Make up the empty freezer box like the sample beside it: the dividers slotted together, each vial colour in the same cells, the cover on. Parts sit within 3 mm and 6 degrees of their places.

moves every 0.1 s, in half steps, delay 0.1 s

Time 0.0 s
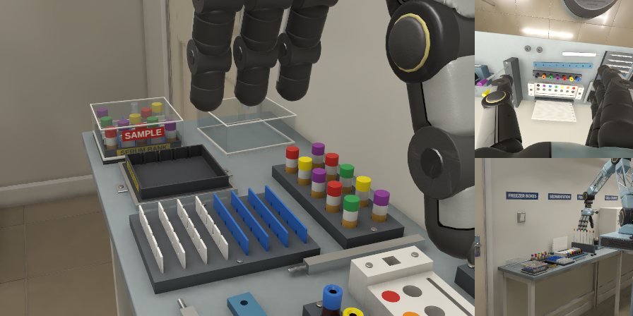C524 R510522313500600500461500592152t500408676i530590678m500590678r470590678e418383309

hold
Ri500503499r500503499
Ri500513494r500513494
Ri500520490r500520490
Ri500528482r500528482
Ri500522485r500522485
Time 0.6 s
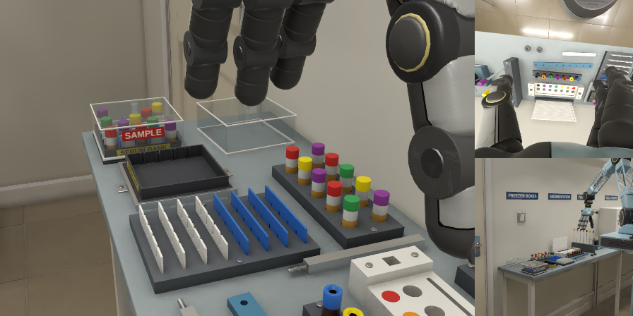C524 R510522313500600500461500592152t500408676i530605671m500590678r470605671e418383309

Ri500515489r500515489
Ri500507494r500507494
hold
hold
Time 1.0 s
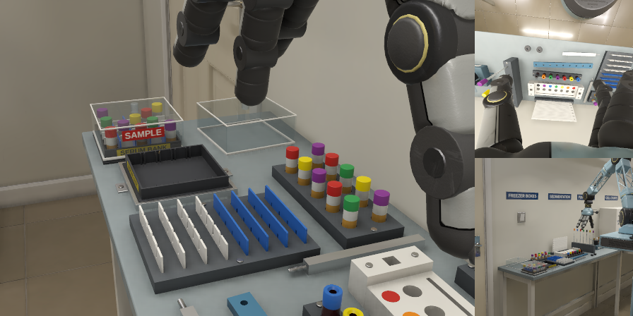C524 R510522313500600500461500592152t500407676i530623659m500590678r470623659e418383309

R498502504500504500500t500504500m500497500
R497504511500512500500t500507500m500493500
R493506525500528500500t500510500m500490500
R490510538500544500500t500504501m500496501
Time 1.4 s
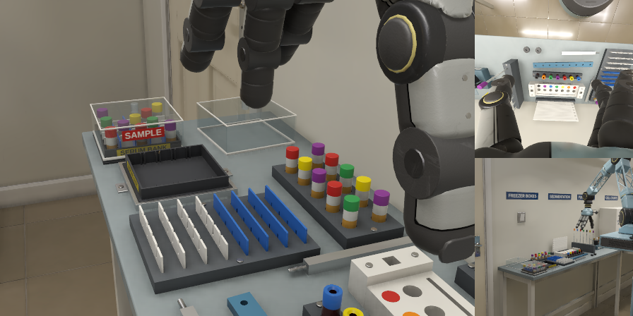C524 R509523314500600500467500595149t500413676i530621661m500585679r470621661e418383310

R484516548500558500500t500512503i500501499m500481504r500501499
R480520558500570500500t500499499i500504496m500499499r500504496
R480520562500574500500t500501498m500500498
R479520563500576500500t500499498m500506497
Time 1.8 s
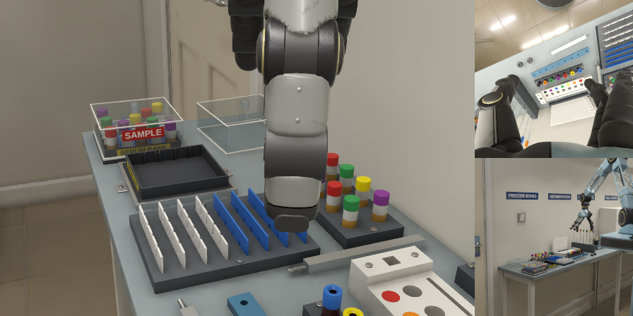C524 R505527327501600500521500598134t500418677i530620661m500576679r470620661e419381321

R480522562500576500500t500509502i500503497m500485502r500503497
R480524562501576502500t500501500i500505495m500501500r500505495
R480524562501576502500i500505496r500505496
R480524562500574500500
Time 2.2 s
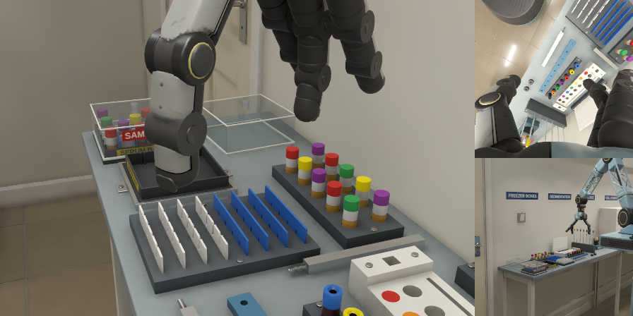C524 R501532339500600500567500575127t500422677i530619662m500572680r470619662e420381329

R480526562500574500500t500498499
R480528562500576500500i500504496r500504496
R479530563500576500500
R478530566500576500500
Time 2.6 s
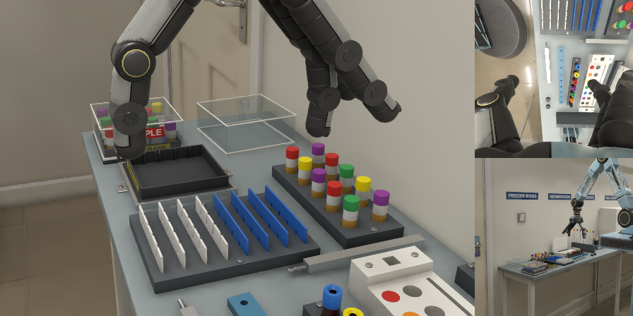C524 R497539355500600500598500518135t500420676i530622659m500579679r470622659e421382344

R479534568500576500500i500504496r500504496
R481536567500574500500
R480536565500574500500
R478536566500576500500
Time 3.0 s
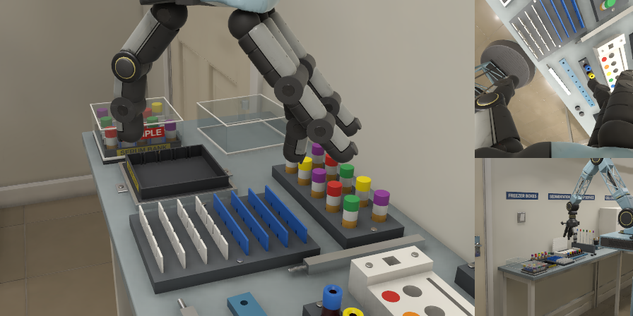C524 R492546369500600500592500461136t500420676i530621660m500579678r470621660e423385358

R478538566500576500500
R480538565500574500500
R481536559500568500500
R483530551500560500500
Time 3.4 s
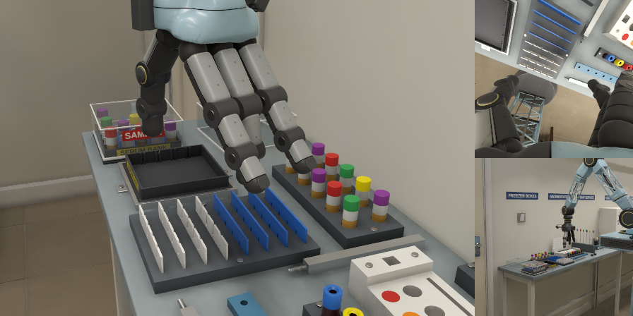C524 R487555383500600500557500418136t500420676i530622660m500579678r470622660e424390373

R487522537500544500500
R492514523499528498500
R497508511500514500500
hold
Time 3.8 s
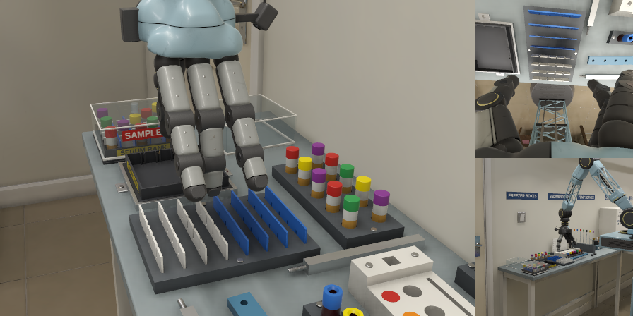C524 R485558389500600500535500406136t500420676i530622660m500579678r470622660e423392381

R500500500
hold
hold
hold
